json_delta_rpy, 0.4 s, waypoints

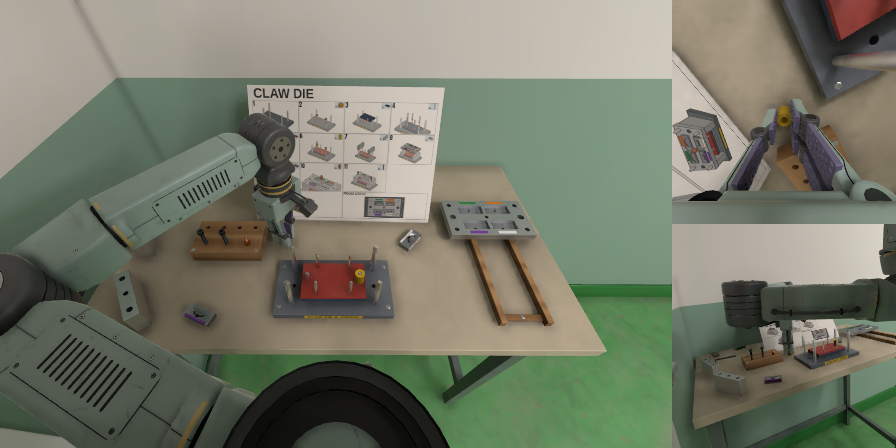R 645 113 30, 0 0 -100, -86 50 0, 16. Base. Head 0 49. Camera 234 0 545, 66 0 -76, 0 -100 0

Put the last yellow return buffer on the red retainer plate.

{"arm": {"position": {"x": -9.0, "y": -4.1, "z": 89.9}, "grip": 0.10}, "base": {"forward": 0.1, "left": 0.0, "turn_left": 0.0}}
